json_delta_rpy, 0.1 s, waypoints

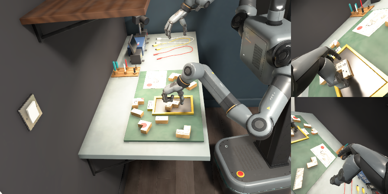R 431 -301 252, -1 0 -100, 100 0 -1, 73, tips 17 2 124, 28 91 125, 6 92 125, -17 92 121. L 541 53 56, -1 0 -100, -93 36 1, 49, tips 17 -2 124, 27 -90 125, 6 -44 75, -13 -41 67. Camera 701 1010 827, -2 -80 -60, -99 12 -12

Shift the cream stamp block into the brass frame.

{"right": {"position": {"x": -0.3, "y": 0.5, "z": 0.5}, "rotation": {"roll": -0.3, "pitch": -0.4, "yaw": 0.0}, "thumb": {"thumb_x": 0.2, "thumb_y": 0.1, "thumb_z": 0.2}, "index": {"index_x": -0.1, "index_y": 0.2, "index_z": 0.0}, "middle": {"middle_x": 0.0, "middle_y": 0.8, "middle_z": 0.0}, "ring": {"ring_x": -0.4, "ring_y": -0.4, "ring_z": 0.0}}, "left": {"position": {"x": -0.3, "y": -0.5, "z": -12.4}, "rotation": {"roll": -0.5, "pitch": 0.3, "yaw": 0.1}, "grip": 0.50, "thumb": {"thumb_x": -0.4, "thumb_y": -0.9, "thumb_z": -0.1}, "index": {"index_x": -0.2, "index_y": -0.2, "index_z": 0.0}, "middle": {"middle_x": 0.0, "middle_y": 0.1, "middle_z": -0.5}, "ring": {"ring_x": -0.1, "ring_y": 0.0, "ring_z": 0.1}}}
